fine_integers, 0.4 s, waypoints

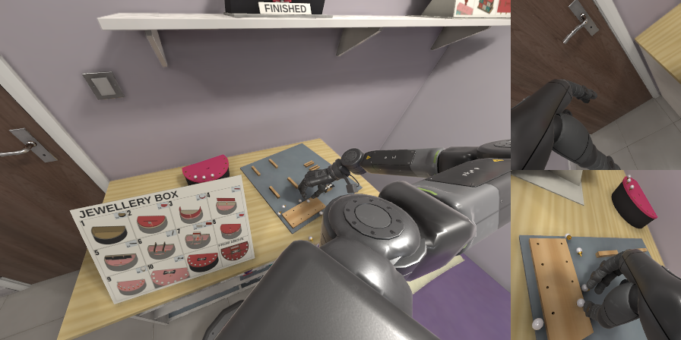R 178 -535 65, 0 0 -100, 86 50 0, 17, tips 15 31 124, 24 63 125, 6 63 126, -10 40 66, -21 39 59. L 656 376 282, -1 0 -100, -89 45 1, 96, tips 15 13 123, 23 -104 125, 6 -106 126, -10 -40 66, -21 -39 59. Base. Head -47 43. Camera 59 -62 626, 48 -53 -70, -73 -68 2
17847,-53480,6505,-15628,-27250,-33,1690,1473,3083,12421,2377,6258,12529,639,6290,12559,-987,4024,6578,-2112,3912,5916,65606,37631,28217,16375,-26729,-125,9600,1469,1266,12276,2334,-10385,12495,618,-10623,12559,-985,-3989,6571,-2135,-3925,5946,0,0,0,-8257,7551

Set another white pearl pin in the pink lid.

17290,-53881,3304,-15818,-27146,-59,1686,1477,3054,12421,2379,6254,12530,597,6337,12559,-992,4022,6577,-2085,3915,5930,65683,37591,28165,16373,-26728,-133,9600,1475,1263,12275,2333,-10536,12497,613,-10642,12556,-987,-3993,6568,-2113,-3925,5939,-1,11,4,-8253,7551
